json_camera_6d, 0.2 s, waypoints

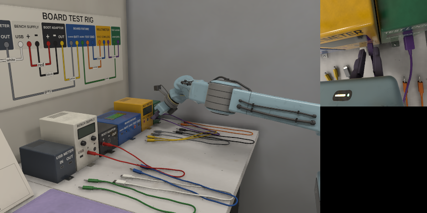R -15 41 1247, -63 63 46, 42 -22 88, 19. Base. Camera 393, 0 -97 -24
{"arm": {"position": [-0.015, 0.041, 1.247], "rotation": [-0.653, -0.746, 0.130, 0.423, -0.217, 0.880], "gripper": 0.019}, "base": [0.000, 0.000, 0.000]}

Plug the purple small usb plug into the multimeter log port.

{"arm": {"position": [-0.010, 0.032, 1.242], "rotation": [-0.638, -0.760, 0.126, 0.431, -0.216, 0.876], "gripper": 0.019}, "base": [0.000, 0.000, 0.000]}
